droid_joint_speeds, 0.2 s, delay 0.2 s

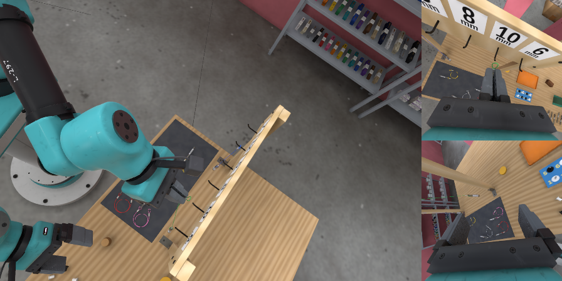R joints -3 19 119 56 -16 153, 595 -262 253, 77 4 -64, -40 -75 -53, 94. L joints -33 43 79 -54 36 -118, 769 -82 425, 68 -13 -72, -8 -99 10, 3. Camera 764 -145 897, 6 39 -92, 93 32 20

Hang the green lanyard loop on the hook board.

[0.00, 0.00, 0.00, 0.00, 0.00, 0.00, 0.00, 0.04, 0.12, -0.11, -0.01, -0.03, -0.01, 1.00]
